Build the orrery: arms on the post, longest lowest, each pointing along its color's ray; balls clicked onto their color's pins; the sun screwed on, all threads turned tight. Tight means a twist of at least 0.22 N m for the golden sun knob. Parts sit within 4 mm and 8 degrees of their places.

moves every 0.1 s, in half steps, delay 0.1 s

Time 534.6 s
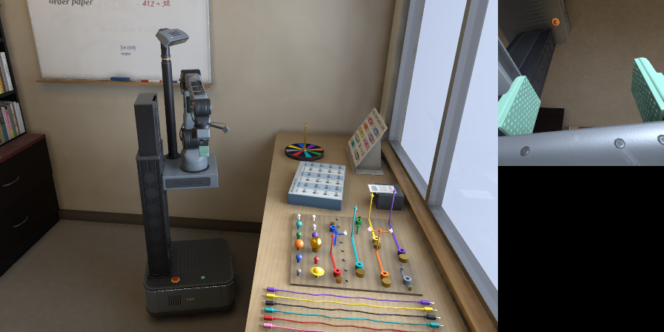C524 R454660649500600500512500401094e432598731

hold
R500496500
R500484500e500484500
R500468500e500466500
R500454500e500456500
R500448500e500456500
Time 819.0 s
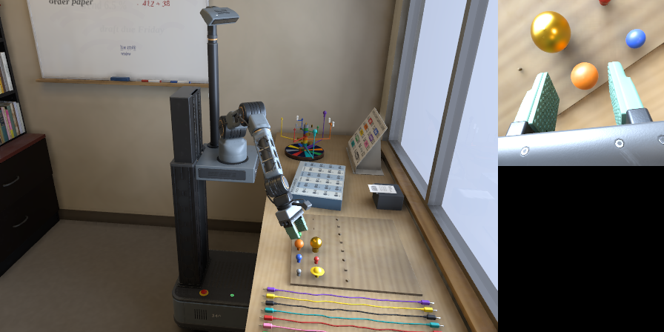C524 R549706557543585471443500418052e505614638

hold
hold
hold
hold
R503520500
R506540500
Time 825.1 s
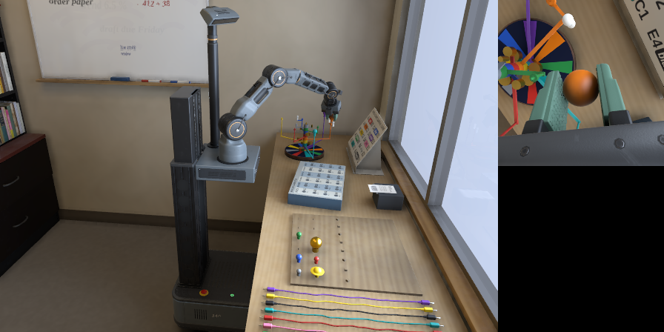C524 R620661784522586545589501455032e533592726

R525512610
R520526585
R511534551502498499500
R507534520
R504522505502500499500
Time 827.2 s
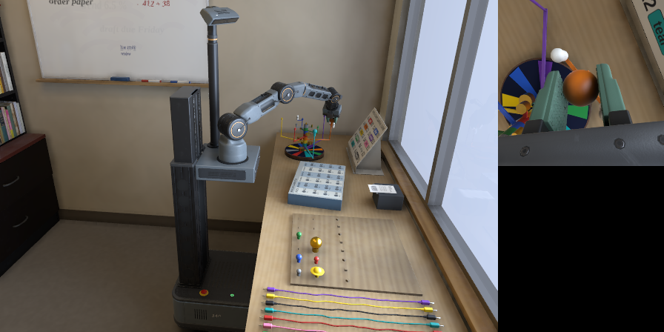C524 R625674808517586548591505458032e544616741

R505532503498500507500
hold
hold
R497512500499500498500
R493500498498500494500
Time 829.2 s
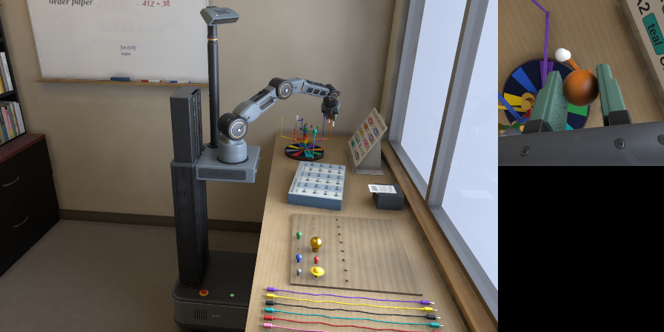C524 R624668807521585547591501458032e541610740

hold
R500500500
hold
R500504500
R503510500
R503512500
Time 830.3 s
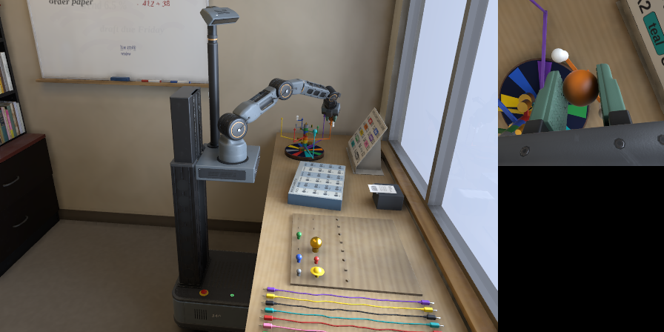C524 R624671807522585547591501458032e542611740

R508520501498500510500
R507522502499500508500
R508528504498500507500
R508532504498500507500
R504530502
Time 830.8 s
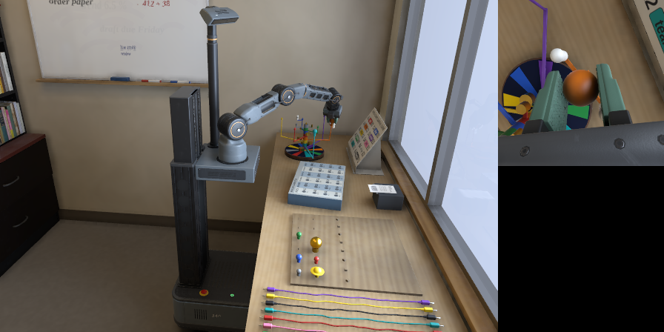C524 R626674808515587547591507458032e546620742

R498526501
R497514500497500497500
R495500497498500494500
R489490496498500491500
R486484496500498487500
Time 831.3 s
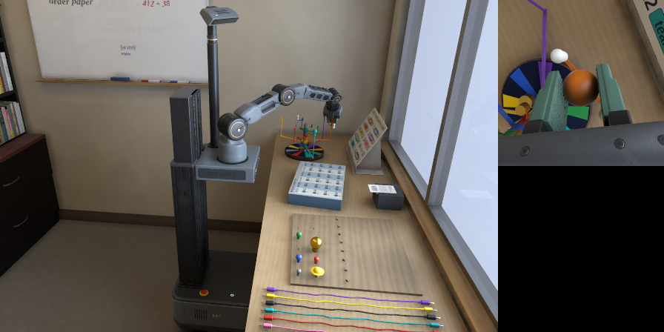C524 R626674808517586548590506458032e545618741

R489484499499498490500
R494490500
R500496500
hold
hold
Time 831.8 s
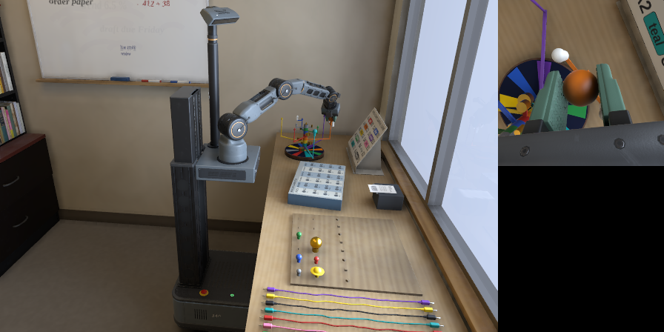C524 R624671807522585547591500458032e542611740

hold
R500494500
R500488500
R500486500
R500488500
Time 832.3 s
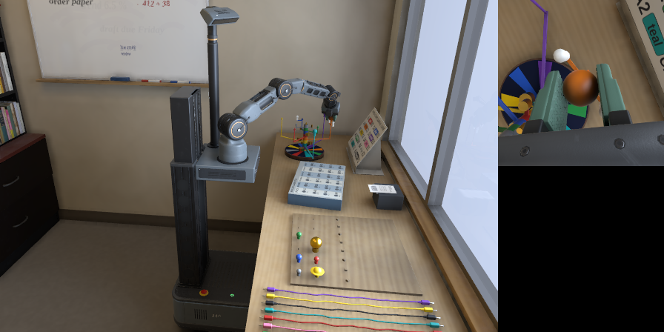C524 R624670807522585547591500458032e542611740

R500492500
hold
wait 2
R502504499
R502510499
R502510499
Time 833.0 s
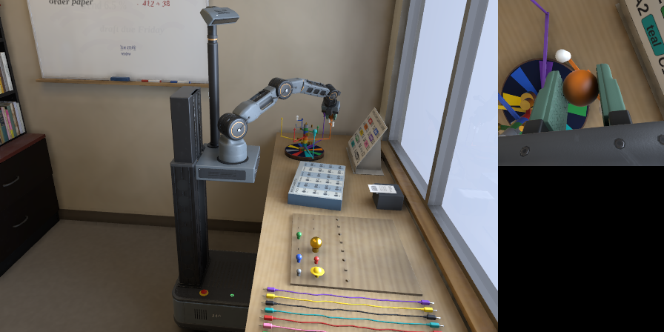C524 R624669807522585547591500458032e542611740

R499510498
R499510498
R500510500
R506514500500500506500
R508518501499500511500
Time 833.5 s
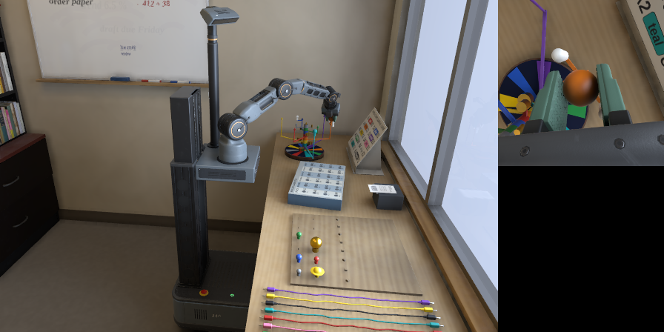C524 R624671807522585547591500458032e542611740

R510524502499500511500
R508526504499500508500
R508532504498500507500
R508538504498500507500
R503534503
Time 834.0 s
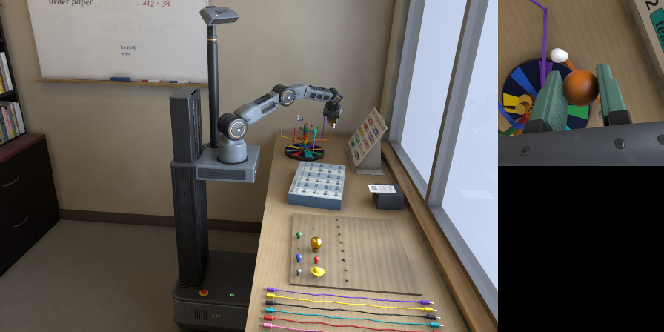C524 R626675808515587548591507459032e546620742

R497530500
R496514498496500498500
R495502497496500495500
R489490496497500490500
R486482496498500486500
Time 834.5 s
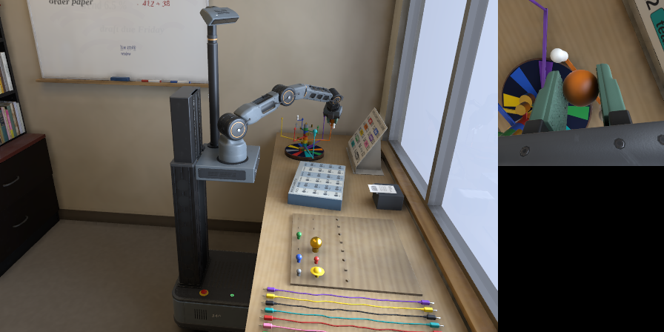C524 R626674808516586548591507458032e545618741

R489484496
R496490498499498496500
R500494500
hold
hold
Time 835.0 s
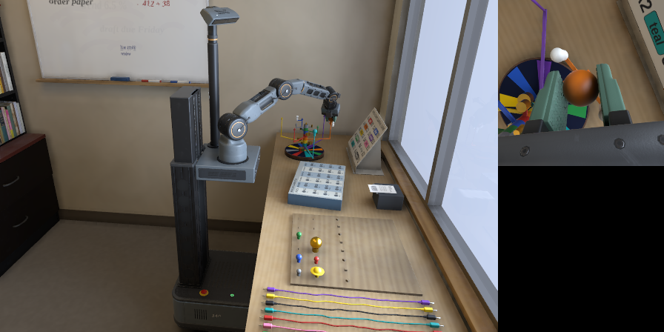C524 R624672807521585547591500459032e542611740

hold
R502498499500502500511
hold
hold
hold
hold
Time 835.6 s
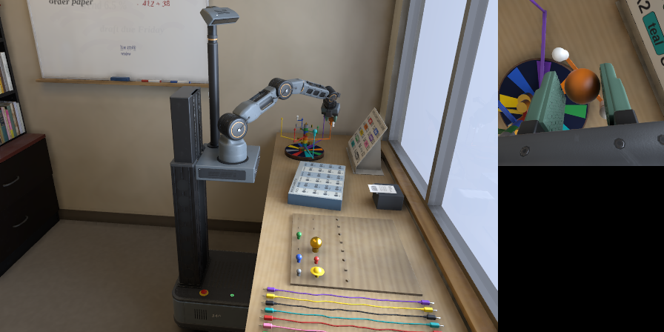C524 R624671807522585547591500458042e542611740

hold
R500498500
R500484500
R499470498
R499462498
R498462494500500500497
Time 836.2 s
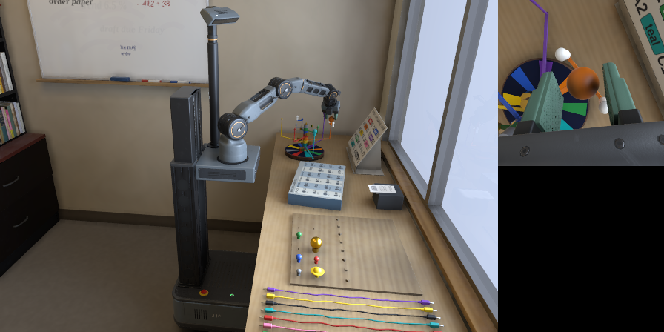C524 R624667807522585547591500458043e541610740

R492472475
R486482449
R477494420500502503500
R470502397498506504500
R465508381498510507500
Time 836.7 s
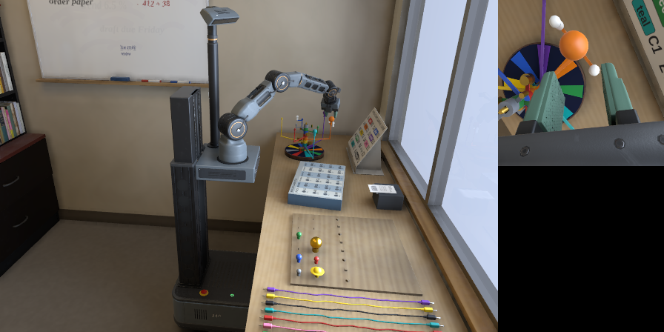C524 R620662794522586547590501457040e537600734

R461512373498514507500
R462516372496518511500
R462518372495524512500
R465518372493528514500
R464518371493532516500
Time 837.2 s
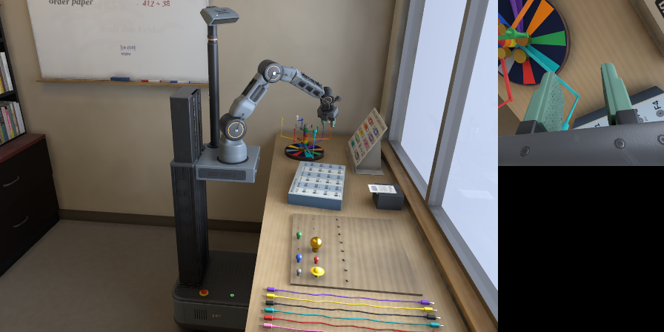C524 R611665761522589541581506442040e527585719

R464520371493536516500
R464520374492538515500
R464522371492538515500
R463522369493538514500
R464522368492540512500
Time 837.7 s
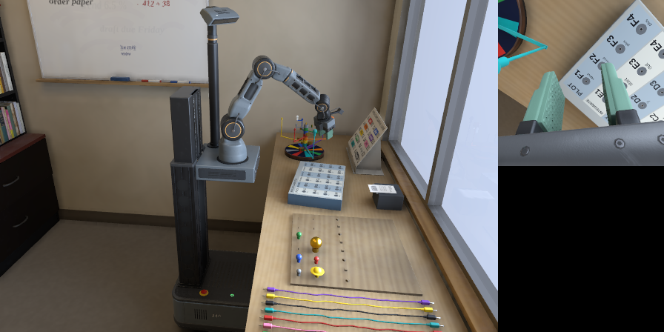C524 R601670727521593528557512419040e519579708

R464520371491540511500
R465522372492538509500
R465522372492538509500
R464522368492540509500
R464522368492540506500
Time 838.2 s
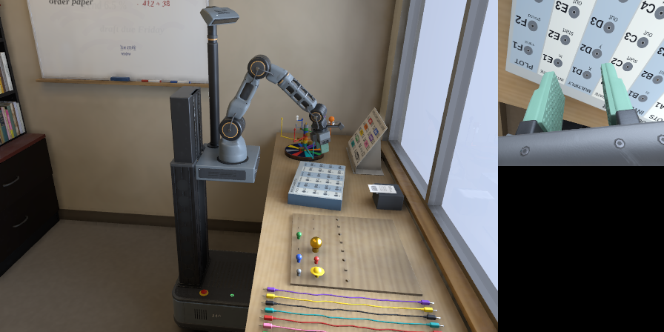C524 R591676692521597515524510403040e514577699

R465522372491540505500
R465522369491542505500
R465522369491540502500
R465522369491540502500
R465522369491540502500
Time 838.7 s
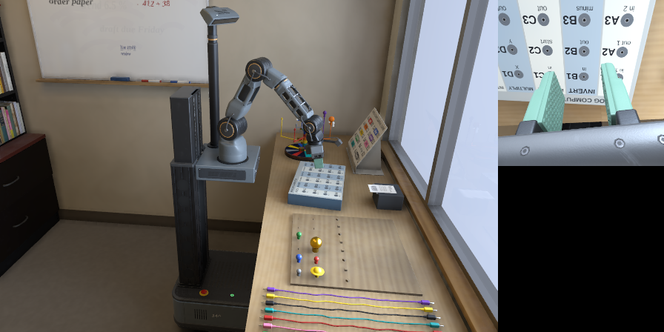C524 R581682658520598501488504401040e513578690

R465522369492540499500
R464524368490542498500
R464524368490542498500
R467522368492540496500
R467522371490540495500
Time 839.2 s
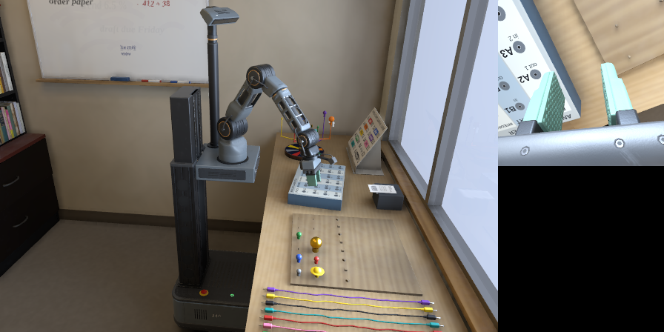C524 R572688624519597487453498412040e515583676

R464524368490540495500
R464524368491540492500
R464524368491540492500
R464526368491538492500
R465526369492534491500
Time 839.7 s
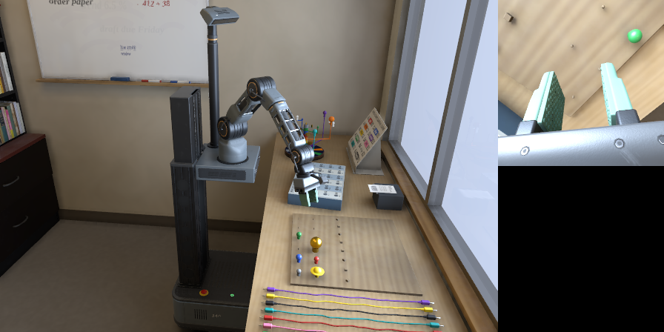C524 R562694590518595474425496434040e515593660

R464528368492530491500
R465528369492524491500
R465530372494520492500
R469530382495516497500
R469530392496510498500
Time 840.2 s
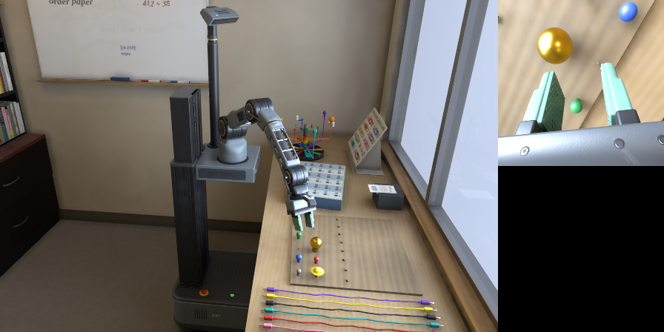C524 R553701557518592465412500453040e513611643

R476530410497506497500
R479530426
R488528452
R495524475
R498516491
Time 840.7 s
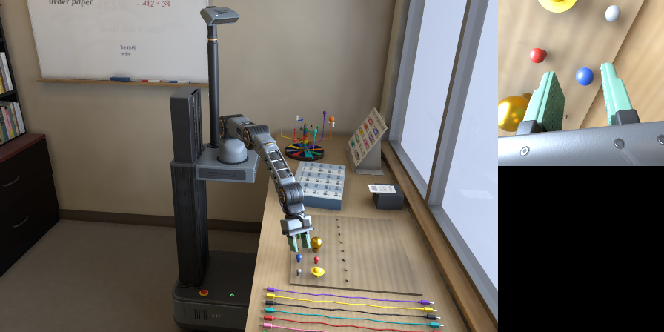C524 R548709538518592464410500457040e510636632

R500508497
R500504500
hold
hold
R502516499
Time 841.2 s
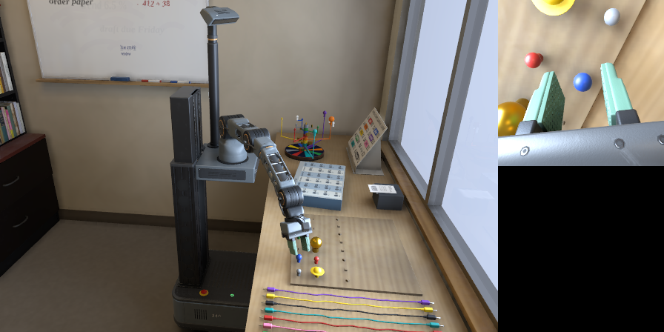C524 R548711537518591463410500457040e510640632

R502532499
R503536500
R501528502
R500516500
hold
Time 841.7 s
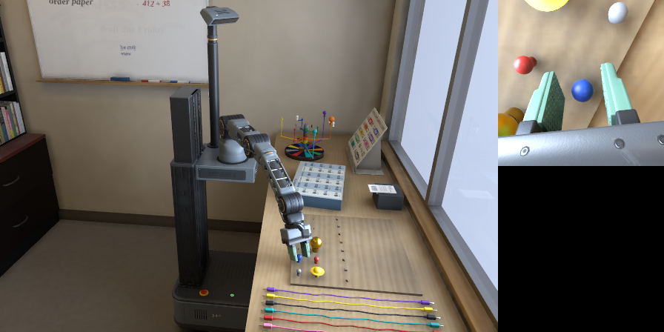C524 R548718538518591463410500457040e510645631

R500500500
R500500500500500500460
R500500500
hold
hold
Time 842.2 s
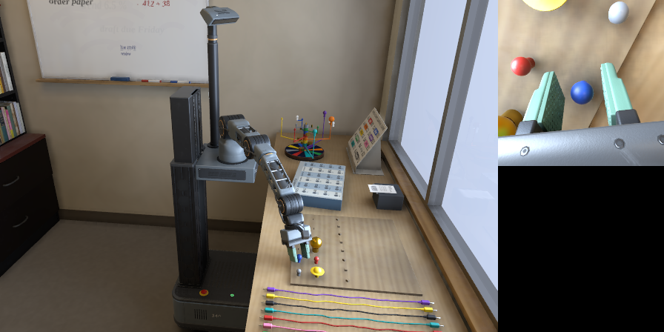C524 R548718537518591463410500457040e510647631

hold
hold
hold
hold
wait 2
R500488500
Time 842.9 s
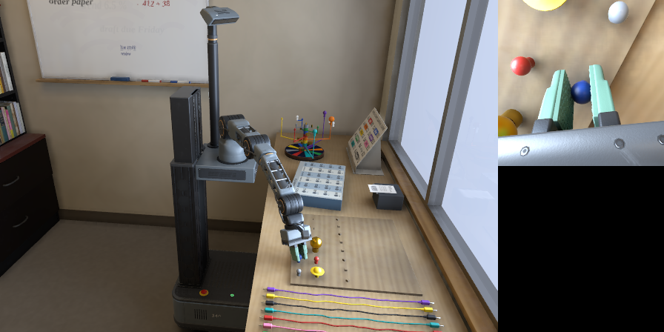C524 R548718537518591463410500457020e510646631

R501476504
R502470521
R506472542
R509472560
R511472578501498502500
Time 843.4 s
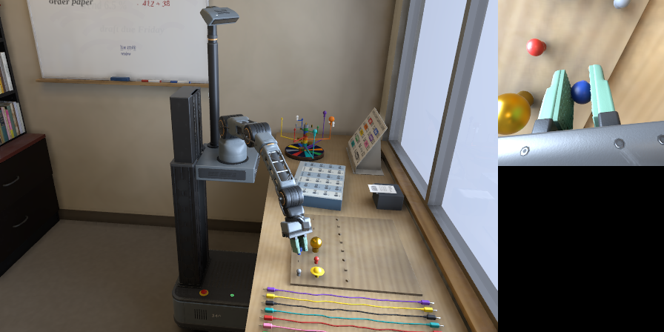C524 R549712543518591463410500457020e511634633

R512474595503494503500
R514474609503490503500
R517474622504488505500
R516472630504484505500
R517474635505480506500
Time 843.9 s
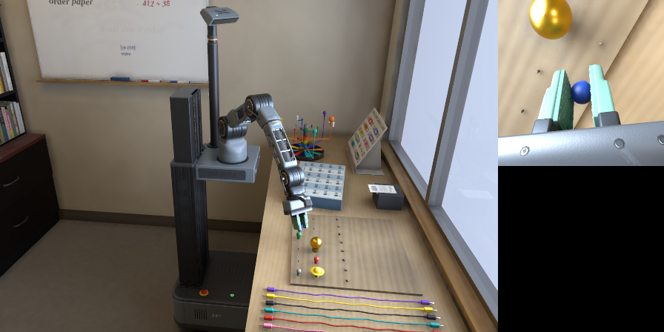C524 R552704571518592465413498450020e513607645

R517476635506476508500
R520476635506472508500
R520476635506468508500
R518476636506468508500
R519478634506468508500
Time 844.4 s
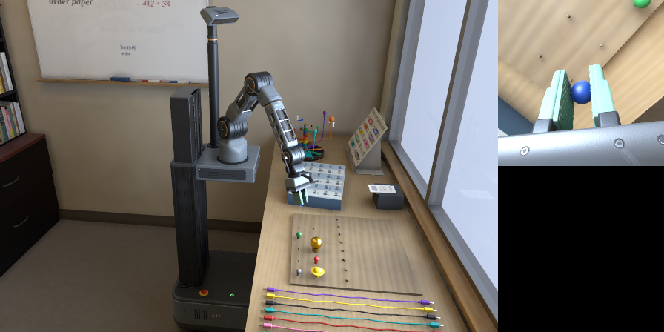C524 R557697607520594473428495430020e512589664

R519478634507468505500
R520478635507468505500
R520478635507466505500
R519480634507466505500
R520480635505466503500
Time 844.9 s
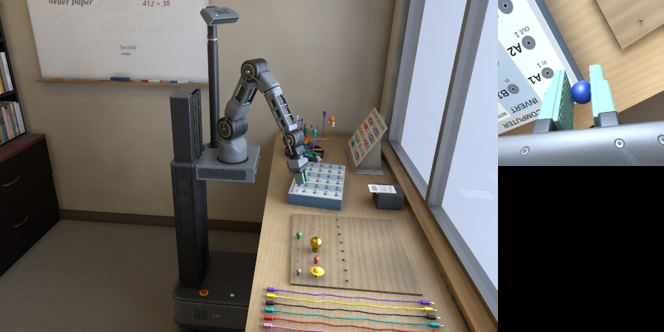C524 R562691642522596484452496412020e509578683

R520478635507468502500
R520478635507468502500
R520478635506466500500
R520478635506466500500
R521478637506466500500
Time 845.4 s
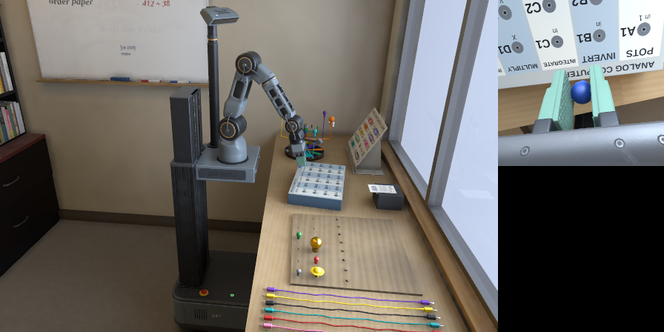C524 R566685678524597494480499402020e502573698

R521478637506466500500
R521478637506468498500
R521478637506468498500
R520478638505466496500
R521478637505466496500
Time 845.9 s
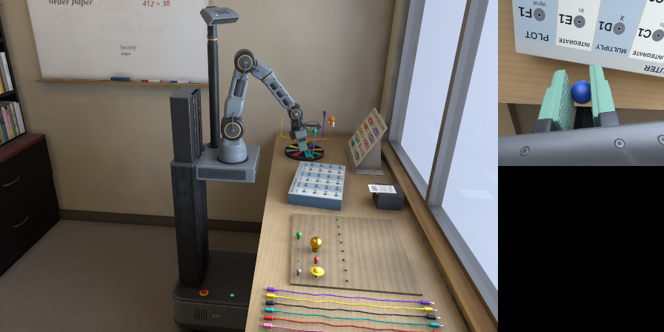C524 R571679714525597504510502400020e498572706

R521478639505466496500
R521480639505466496500
R521480637506468495500
R520478638505468493500
R520478638504468492500
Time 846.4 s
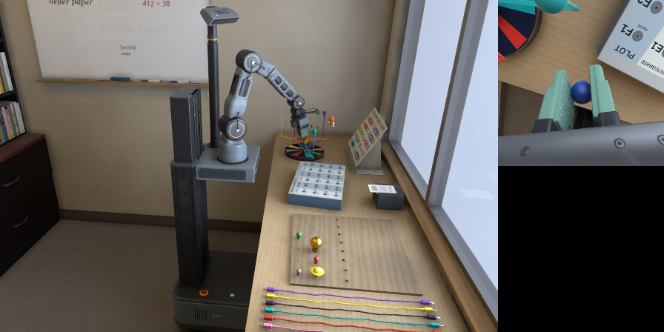C524 R576674750527595515539504408020e501573713

R521480639504468492500
R521482639504470492500
R521482639504472492500
R520482638503476495500
R520484638503480495500
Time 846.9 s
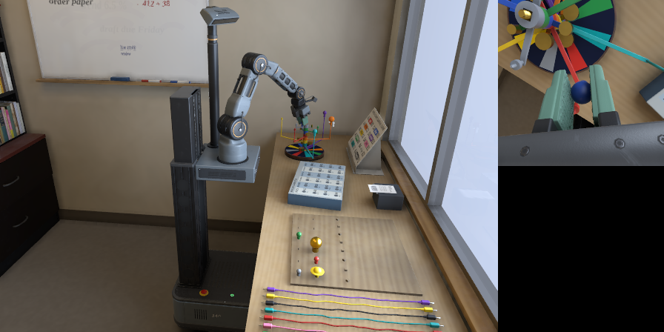C524 R580669786528593524562501421020e509578726

R521486639503482495500
R520488635502488496500
R519492628502492496500
R515500608
R512508582
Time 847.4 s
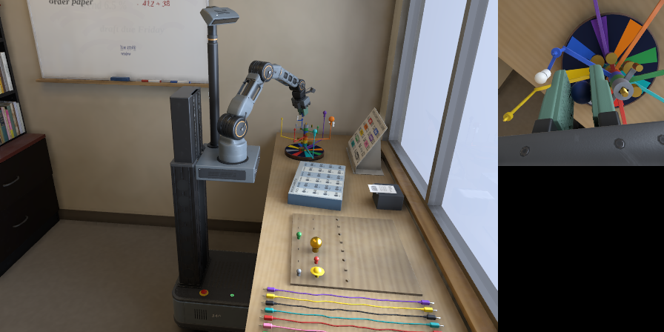C524 R585666820529591529571500429020e517590744

R509514548500498500500
R504520520
R501514504
R500506500
R500502500
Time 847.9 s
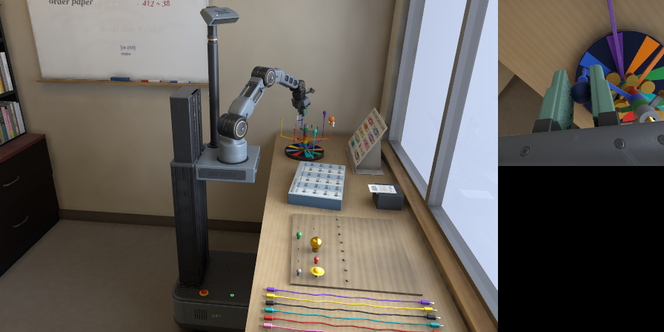C524 R586669829528591529571500430020e521598751

hold
hold
hold
R498504501
R497508503
R498510501
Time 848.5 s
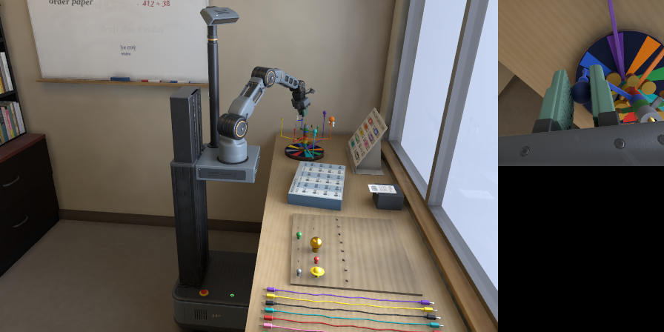C524 R586670829528591529571500430020e521598752

R500510500
R500510500
R500512500
R500516503494500500500
R500520506487500498500
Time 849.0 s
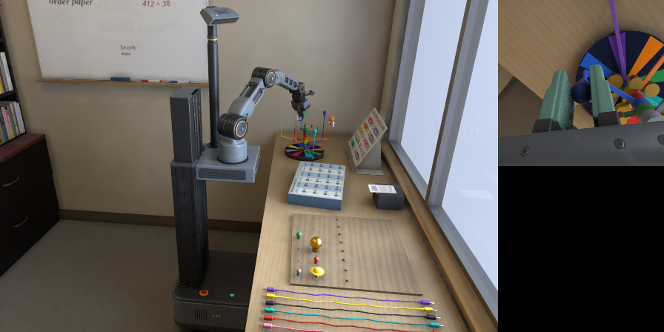C524 R586673829528592528571500430020e521599752

R501524507486500499500
R502528506490500501500
R503526503
R501520502497500500500
R500512500500500500500
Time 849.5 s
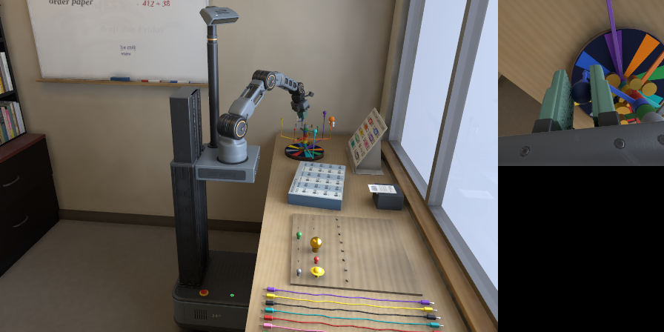C524 R586675831530593522571494430020e522604756

R500502497504500502500
R499494493510500502500
R499488493514500501500
R499488493510500502500
R500490497
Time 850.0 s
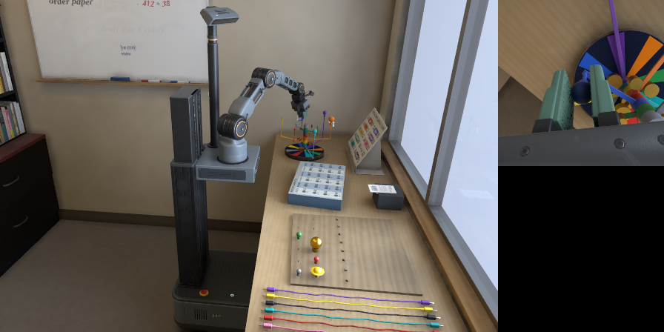C524 R586673829529591529571499430020e521600753

hold
hold
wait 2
R500498500500500500511
hold
hold
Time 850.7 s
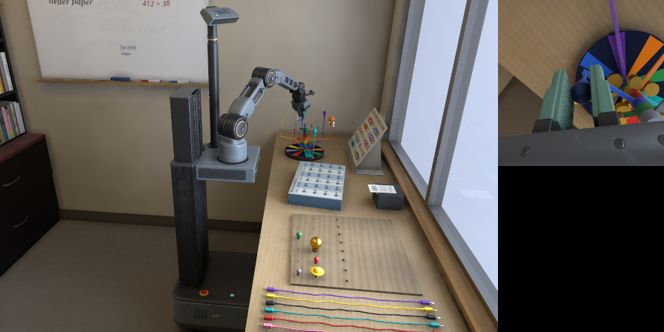C524 R586673829528591529571500430020e521599752

hold
hold
hold
R500492500
R500476500
R499466496
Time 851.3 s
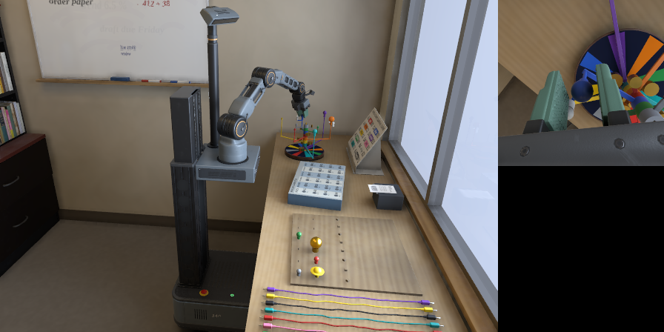C524 R586672829528591529571500430031e521599752

R498466491
R498474476500500500507
R494486450500502500500
R488494418501506502500
R484502391503510503500
